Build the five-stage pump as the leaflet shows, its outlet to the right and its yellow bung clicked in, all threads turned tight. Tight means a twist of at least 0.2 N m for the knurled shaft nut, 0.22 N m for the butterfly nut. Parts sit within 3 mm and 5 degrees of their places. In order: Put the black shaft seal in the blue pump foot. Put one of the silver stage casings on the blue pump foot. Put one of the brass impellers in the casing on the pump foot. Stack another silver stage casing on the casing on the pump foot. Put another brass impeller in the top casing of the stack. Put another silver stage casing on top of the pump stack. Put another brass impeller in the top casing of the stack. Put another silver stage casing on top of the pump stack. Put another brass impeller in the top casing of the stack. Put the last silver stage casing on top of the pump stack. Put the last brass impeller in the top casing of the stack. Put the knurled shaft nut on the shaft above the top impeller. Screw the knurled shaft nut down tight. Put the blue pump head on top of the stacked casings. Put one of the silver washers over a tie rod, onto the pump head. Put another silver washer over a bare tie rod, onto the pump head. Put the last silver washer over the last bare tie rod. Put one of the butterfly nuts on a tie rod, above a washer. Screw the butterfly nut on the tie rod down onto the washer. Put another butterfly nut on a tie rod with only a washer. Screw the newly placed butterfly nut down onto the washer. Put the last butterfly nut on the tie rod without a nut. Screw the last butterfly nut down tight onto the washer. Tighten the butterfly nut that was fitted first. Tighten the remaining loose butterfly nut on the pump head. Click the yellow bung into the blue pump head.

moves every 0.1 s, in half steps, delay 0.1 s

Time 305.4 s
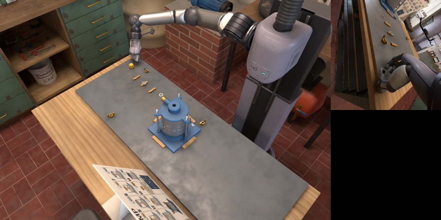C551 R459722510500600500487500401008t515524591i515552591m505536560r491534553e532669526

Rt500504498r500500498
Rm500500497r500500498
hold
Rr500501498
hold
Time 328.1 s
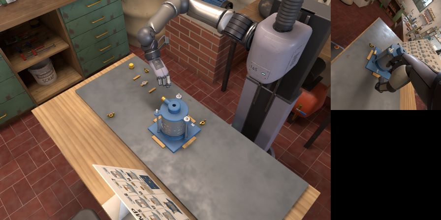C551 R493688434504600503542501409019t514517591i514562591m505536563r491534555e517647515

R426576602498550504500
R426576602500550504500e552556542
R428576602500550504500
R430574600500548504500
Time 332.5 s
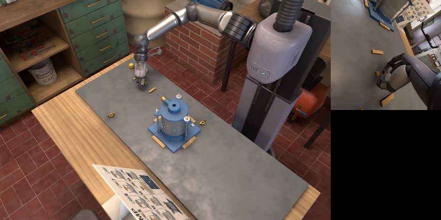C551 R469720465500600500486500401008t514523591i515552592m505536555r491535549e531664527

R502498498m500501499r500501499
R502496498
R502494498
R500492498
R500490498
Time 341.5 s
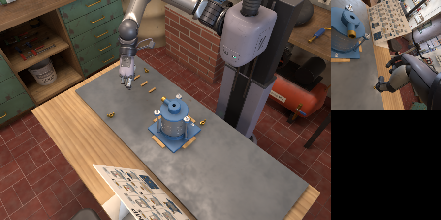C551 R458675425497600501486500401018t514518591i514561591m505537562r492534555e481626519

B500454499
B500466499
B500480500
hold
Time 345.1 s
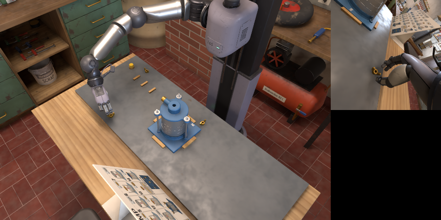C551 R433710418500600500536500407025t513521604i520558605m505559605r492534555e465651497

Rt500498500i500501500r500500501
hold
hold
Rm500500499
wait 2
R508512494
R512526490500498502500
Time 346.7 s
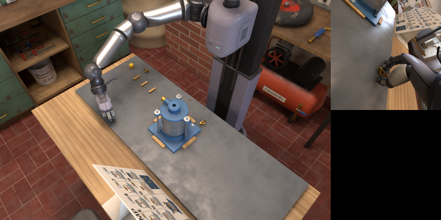C551 R434719416500600501537501407026t513520604i520558605m505559605r492534555e466655493

hold
Rt500504500i500495500m500496500
hold
Rt500504500i500495500m500496500
Rt500504500i500495500m500496500
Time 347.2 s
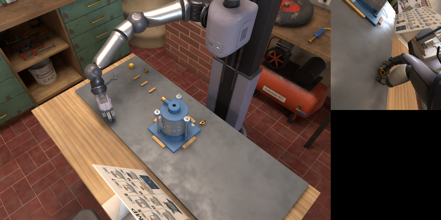C551 R435719416500600501537501407018t513523604i520554605m505555605r492534555e467655493

Ri500495500m500496500
Rt500503500i500495500m500496500
Rt500504500i500495500m500496500
Rt500499500i500499500m500496500
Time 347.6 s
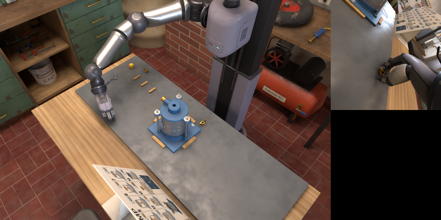C551 R435719416500600501537501407011t513526605i520549606m505551605r492534555e467655493

Rm500495500
Rt500504499i499496499m500499500
Rt501511497i499494498m500499498r500500499
Rt501513496i499494498m500498498r500500497
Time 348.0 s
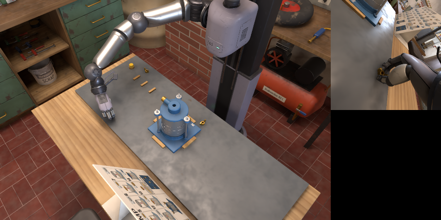C551 R435719416500600501537501407011t513525605i520548606m505549605r492534555e467655493

Rt501512497
Rt501510497m500496498
Rr500500498
Ri499494498m499495498r500500498
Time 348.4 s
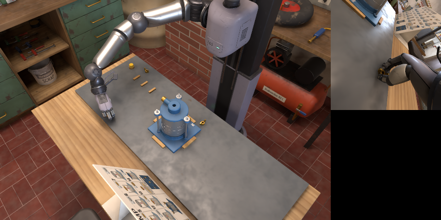C551 R434719416500600501537501407008t512528604i520548605m506550605r492534553e467655493

hold
Rt502510497r500500498
Ri498494498r500500498
Rt503511497r500501498
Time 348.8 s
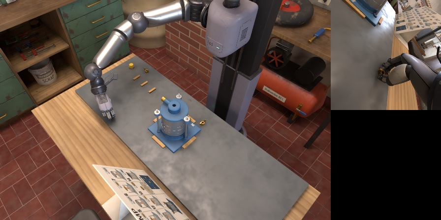C551 R434719416500600501537501407008t512528604i521547605m505549605r492534550e466655493

R504488500r500501498
R504472500
R502442500i499493498m500495498r500501499e494476514
R504412500t502512496i498492497r500501499
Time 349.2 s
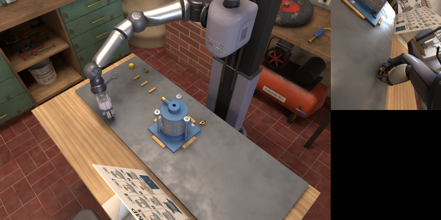C551 R435717416500600501537501407008t512528604i520548606m504549605r492535548e466654494

R502388500
R504370498r500501499
R504374498
R504390500t502513496
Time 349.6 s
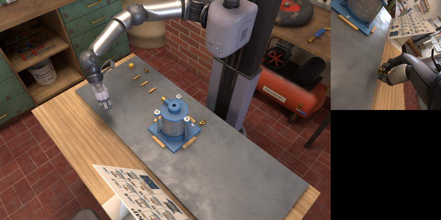C551 R435697416500600500537501407007t512528604i520548606m504549605r491536547e466645497

R502420500
R502454500
R502478500
hold
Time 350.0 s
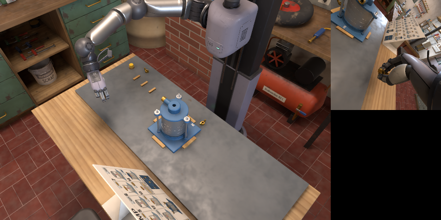C551 R435688416500600501537501407007t512528604i520548606m504549605r491536547e467640497

hold
hold
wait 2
B499503500
B497512500
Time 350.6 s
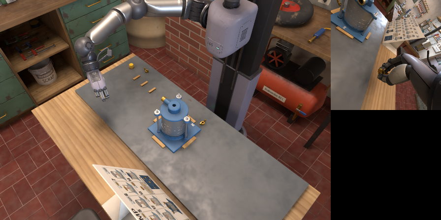C551 R435687416500600501537501407007t512528604i520548606m504549605r491536547e467640496

B495525501
B492538501
B490549502
B488556502
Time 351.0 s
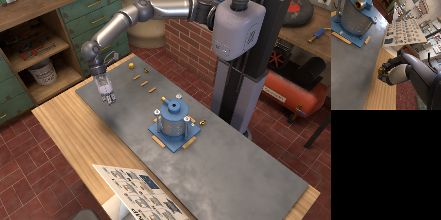C551 R444688409500600501537501407007t512528604i520548606m504549605r491536547e474640491

B486561502
B486563501
B487562502
B488557502
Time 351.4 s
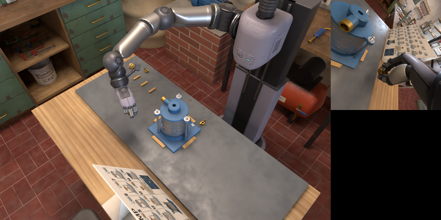C551 R467687393500600501538501407007t512528604i520548606m504549605r491536547e495640476

B489550502
B491540501
B494528501
B497514500
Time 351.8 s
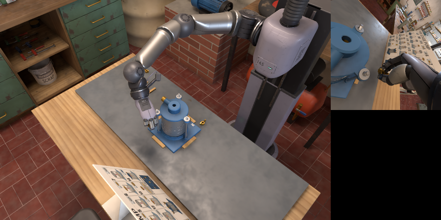C551 R484687380500600501538501408007t512528604i520548606m504549605r491536547e513640462

hold
hold
hold
hold
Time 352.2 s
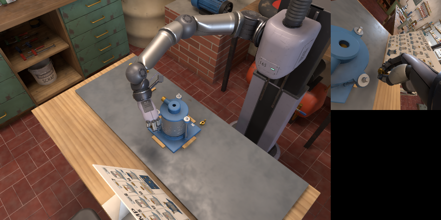C551 R484688380500600501538501408007t512528604i520548606m504549605r491536547e516640460

hold
hold
hold
hold
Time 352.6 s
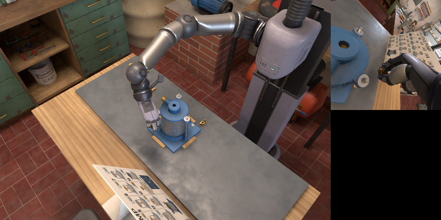C551 R485687380500600501538501408007t512528604i520548606m504549605r491536547e516640460

hold
R506494500500498500500
R510478502500492500500
R522458504500482500500
R546444508500472500500
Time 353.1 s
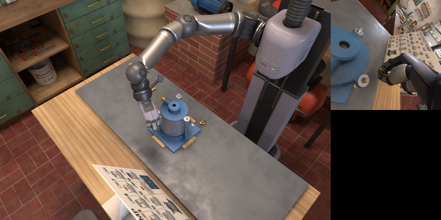C551 R485686380500600501540501408007t512528604i520548606m504549605r491536547e516639460

R572438510500464500500
R598444516500458500500
R612452520500456500500
R614468520500454500500
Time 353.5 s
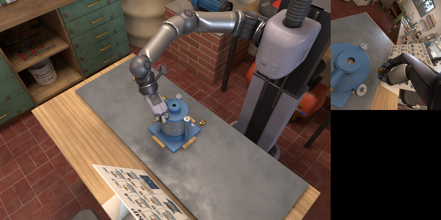C551 R496677381500600500557501418007t512528604i520548606m504549605r491536547e516634464

R608484520500456500500
R586506514500460498500
R560520510500466498500
R534522506
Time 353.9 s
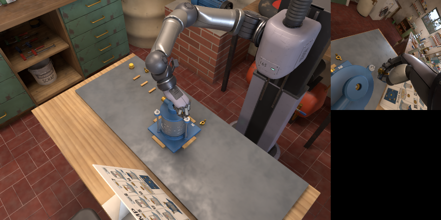C551 R511675384499600500573501431007t512528604i520548606m504549605r491536547e516632467

R518514502
hold
R506500500500498500500t501512496i499491497
hold
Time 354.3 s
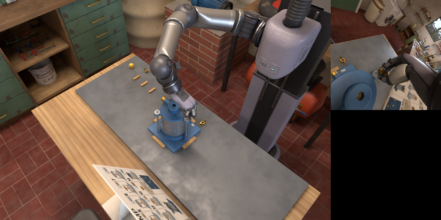C551 R514678385500600500579500438007t512528604i520548606m504549605r491536547e516633467

hold
hold
hold
hold
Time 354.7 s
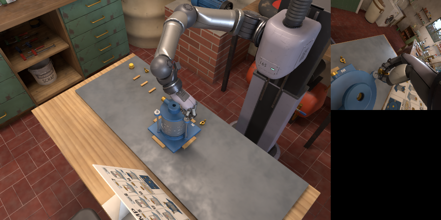C551 R515678385500600500579500439007t511528604i521547606m505549605r491536547e516633467

Re496514500
Re494524504
Re490538502
Re490542498
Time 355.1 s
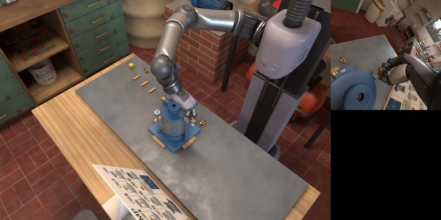C551 R515678385500600500579500439007t511528604i521547606m505549605r491536547e515636467

Rt503512496m500494497e492540498
hold
hold
hold
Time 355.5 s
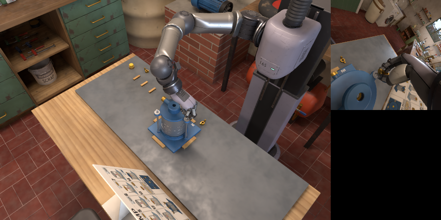C551 R515678385500600500579500439007t512528604i521547606m505549605r491536547e514641467

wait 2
R502506500
R502512500
R502516500
R504516500
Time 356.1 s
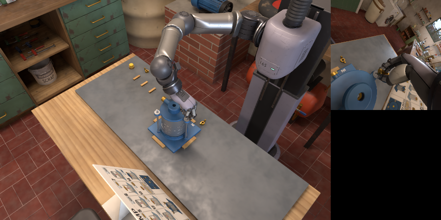C551 R514679385500600500579500439007t512528604i521547606m505549605r491536547e514642467

hold
Rt504513496i497492496
R502502500
hold
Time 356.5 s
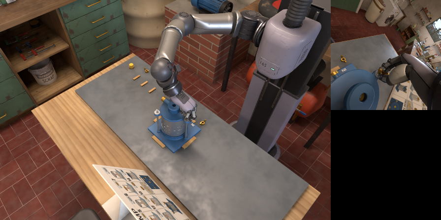C551 R515681385500600500579500439007t512528604i521547605m505549605r491536547e514642467

hold
hold
hold
R502502500
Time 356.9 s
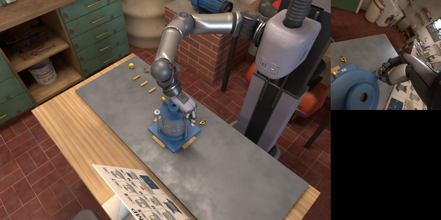C551 R515681385500600500579500439007t513528604i520548605m505549604r491536547e514642467

R502504500
R502506500
Rt501512496
hold
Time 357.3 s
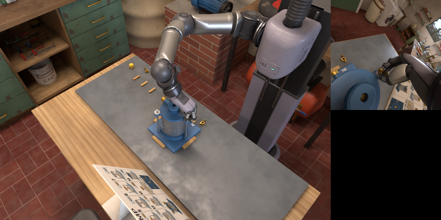C551 R515682385500600500579500439007t513528604i520548605m505549605r491536547e514643467

hold
R502500500500542502500
R502500500500584502500e496482568
R502498500500620502500
R500498500498634500500e504462578
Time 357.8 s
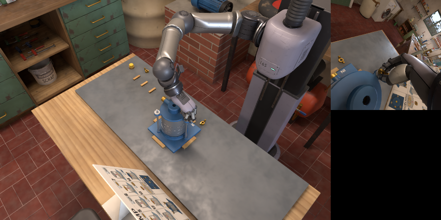C551 R515682385499600501568501427007t512528604i520548605m505549604r491536547e514641471

R500498500498636498500
R500498500496632498500
R500500500496630500500e516444510
R502500500496632500500
